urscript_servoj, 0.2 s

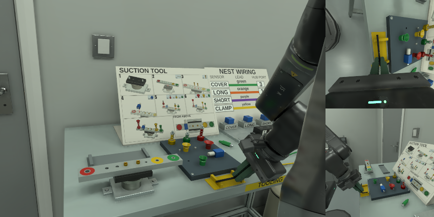R joints 37 22 106 39 38 22, 413 -221 26, 50 11 -86, 87 1 50, 4. Torso joints 374. Base. Camera 18 194 364, 88 -38 -29, -37 -92 7
servoj([0.6471, 0.3791, 1.8528, 0.6860, 0.6643, 0.3840])
rq_move(245)
set_torso([0.374])
set_base([0.000, 0.000, 0.0000])

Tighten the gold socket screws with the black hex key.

servoj([0.6464, 0.3819, 1.8536, 0.6879, 0.6626, 0.3804])
rq_move(255)
set_base([0.000, 0.000, 0.0002])
